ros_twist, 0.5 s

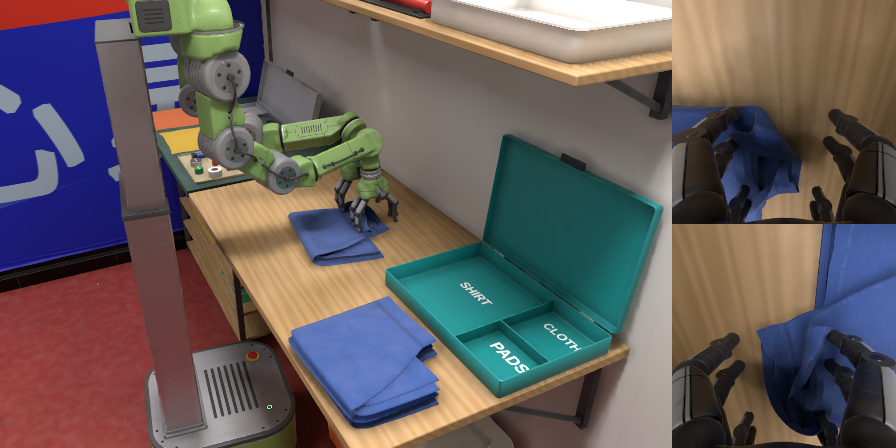R 526 -50 37, 10 1 -99, -99 -3 -10, 99, tips 19 -58 147, 18 57 147, -18 57 147, -18 -57 147. L 523 84 38, 11 0 -99, 99 3 11, 99, tips 18 58 147, 18 -57 147, -18 -58 147, -18 57 147. Base. Camera -97 -1543 920, 28 83 -48, 95 -32 -1

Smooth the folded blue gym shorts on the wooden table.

right_twist: {linear: {x: 0.059, y: 0.002, z: -0.010}, angular: {x: 0.00, y: 0.00, z: 0.00}}
right_gripper: {position: 0.100}
right_thumb: {thumb_x: 0.000, thumb_y: 0.000, thumb_z: 0.000}
right_index: {index_x: 0.000, index_y: 0.001, index_z: -0.002}
right_middle: {middle_x: 0.000, middle_y: 0.000, middle_z: 0.000}
right_ring: {ring_x: 0.000, ring_y: 0.000, ring_z: 0.000}
left_twist: {linear: {x: 0.058, y: 0.002, z: -0.009}, angular: {x: 0.00, y: 0.00, z: 0.00}}
left_gripper: {position: 0.100}
left_thumb: {thumb_x: 0.000, thumb_y: 0.000, thumb_z: 0.000}
left_index: {index_x: 0.000, index_y: 0.000, index_z: 0.000}
left_middle: {middle_x: 0.000, middle_y: 0.000, middle_z: 0.000}
left_ring: {ring_x: 0.000, ring_y: 0.000, ring_z: 0.000}
cmd_vel: {linear: {x: 0.000, y: 0.000}, angular: {z: 0.000}}
